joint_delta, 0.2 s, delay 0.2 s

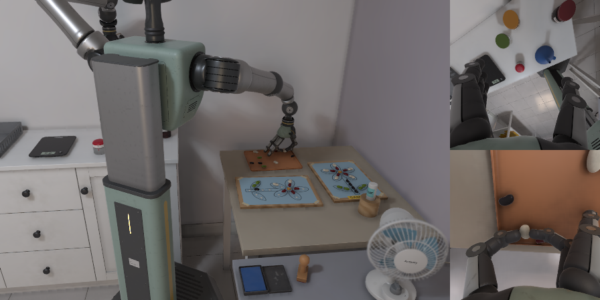R joints 75 15 -113 24 -65 20 -28, 660 -312 12, -3 2 -100, -68 73 4, 12, tips 0 -16 128, 23 95 136, 0 14 130, -23 94 136. L joints 14 134 -5 126 -70 41 -144, 341 444 426, 0 0 -100, 0 -100 0, 126, tips 0 76 145, 23 -74 147, 0 -74 147, -23 -74 147. Torso joints 776. Base. Camera -989 -733 839, 82 37 -44, 42 -91 1

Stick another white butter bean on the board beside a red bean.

R518690625828464333662488t500503499i500497503m500496498r500490505 L501499499501500499501500 B500500500
